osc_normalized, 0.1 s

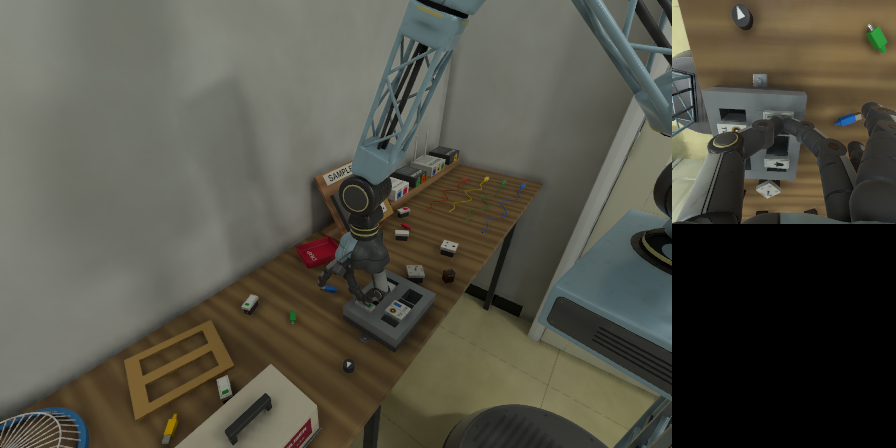R 501 293 876, -1 0 -100, 98 19 -1, 0, tips 0 -12 174, 30 106 170, 0 6 177, -30 106 170. Camera 87 687 1431, 67 -52 -53, -62 -79 -2

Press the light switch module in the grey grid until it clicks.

[0.000, 0.000, 0.000, 0.000, 0.000, 0.000, 1.00, 0.000, 0.000, 0.000, 0.000, -0.014, 0.009, 0.000, 0.000, 0.000, 0.000, -0.014, 0.009]
